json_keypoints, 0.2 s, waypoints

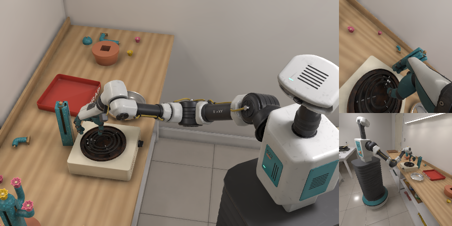R 509 -513 137, 0 0 -100, 87 -50 0, 54, tips 15 13 124, 23 81 125, 6 82 125, -10 40 66, -21 39 60. Base. Camera 668 585 1282, -29 -66 -70, -93 37 3
{"arm": {"points": [509.4, -512.8, 256.6, 477.3, -494.4, 136.6, 541.0, -531.3, 136.6], "thumb": [15.1, 12.7, 124.0], "index": [23.4, 81.2, 125.4], "middle": [6.0, 81.5, 124.9], "ring": [-9.8, 40.2, 66.2], "little": [-21.4, 39.1, 59.8]}, "base": [0.0, 0.0, 0.000]}

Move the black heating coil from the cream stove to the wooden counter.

{"arm": {"points": [508.7, -512.9, 227.5, 477.2, -494.9, 107.3, 541.5, -531.3, 107.8], "thumb": [15.1, 12.5, 124.0], "index": [23.4, 81.3, 125.4], "middle": [6.0, 81.7, 124.9], "ring": [-10.2, 40.5, 66.0], "little": [-21.4, 39.1, 60.1]}, "base": [0.1, 0.0, 0.001]}
